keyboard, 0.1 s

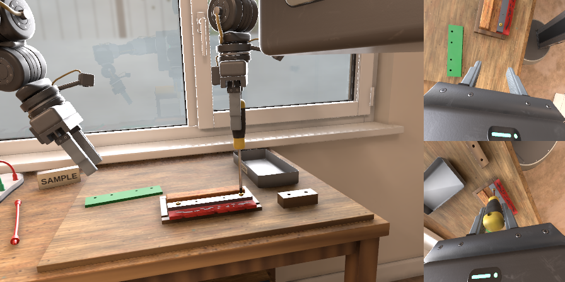R 45 108 617, 0 100 0, -14 0 -99, 33. L -238 163 560, 47 88 10, 20 0 -98, 56. Camera 1048, -1 23 97, 100 5 0

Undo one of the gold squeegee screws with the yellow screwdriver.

R> s1 q9 x32
